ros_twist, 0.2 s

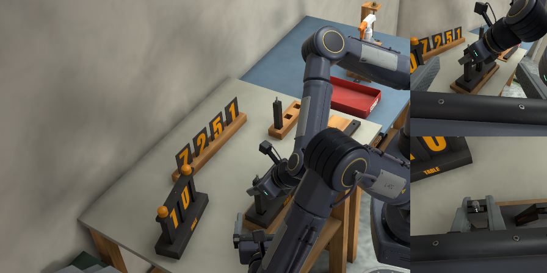R 471 150 126, 69 -18 -71, -25 -97 0, 19. L 373 334 240, 29 -95 -12, -96 -29 0, 110. Base. Camera 56 1143 1259, 36 -67 -65, -92 -37 -13

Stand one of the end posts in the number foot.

right_twist: {linear: {x: -0.002, y: -0.002, z: -0.001}, angular: {x: 0.00, y: 0.00, z: 0.00}}
right_gripper: {position: 0.000}
left_twist: {linear: {x: 0.000, y: 0.000, z: 0.000}, angular: {x: 0.00, y: 0.00, z: 0.00}}
left_gripper: {position: 0.110}
cmd_vel: {linear: {x: 0.000, y: 0.000}, angular: {z: 0.00}}
